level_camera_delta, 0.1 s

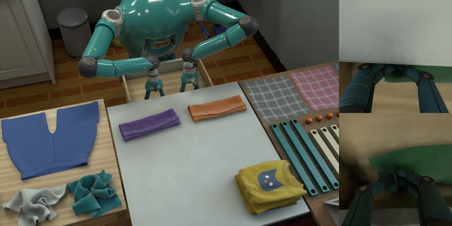R -42 1282 1050, 7 96 -26, 96 1 27, 5, tips 0 -11 144, 12 11 145, -12 11 146. L 137 1280 1103, 8 96 -27, -96 0 -28, 1, tips 0 9 143, 12 -9 145, -12 -9 145. Base. Camera 1993, 2 79 61, 100 -2 0

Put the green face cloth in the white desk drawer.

R501499498496500499495t500508497i500494497m500492497 L500500499496500499499t500491496i500507497m500507498
